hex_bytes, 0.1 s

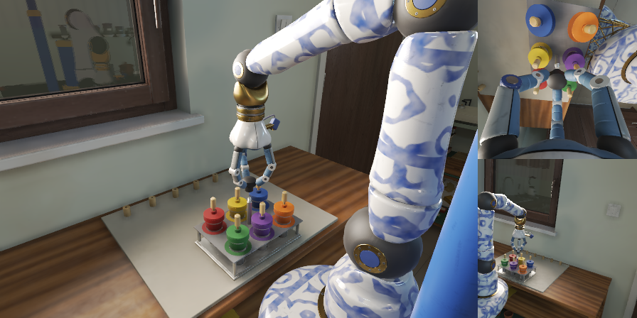R 24 331 605, 0 100 0, 31 0 -95, 28, tips 0 -23 146, 19 11 146, -19 11 146. Base. Camera 522, 0 42 91, 100 0 0

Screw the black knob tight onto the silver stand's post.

800800822800800800E8A800800800800800800800800800800800800
